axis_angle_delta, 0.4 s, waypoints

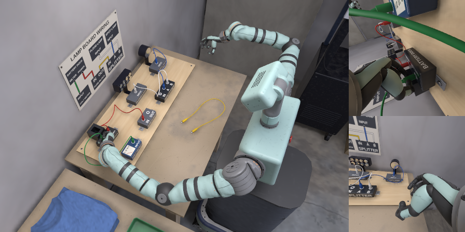R 469 -402 1084, 23 52 -82, 91 -41 0, 24, tips 13 14 90, 14 64 91, 5 37 62. L 732 236 944, 86 -4 -52, 2 100 -3, 2, tips 14 -28 90, 15 -47 92, 5 -38 53. Base. Camera 95 704 2120, 26 -51 -82, -89 -45 0

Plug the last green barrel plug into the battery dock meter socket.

right position: 0.1 0.1 0.0; rotation: -0.79 0.61 0.02 0.1; gripper: 2.3; thumb: 0.0 0.0 0.0; index: 0.0 0.0 0.0; middle: 0.0 0.0 0.0
left position: 0.1 0.3 -1.6; rotation: 0.22 0.89 0.40 0.2; gripper: 0.0; thumb: 0.6 -2.8 -2.2; index: 0.8 2.6 -2.6; middle: 0.0 0.0 0.0
base: 0.0 0.0 0.0
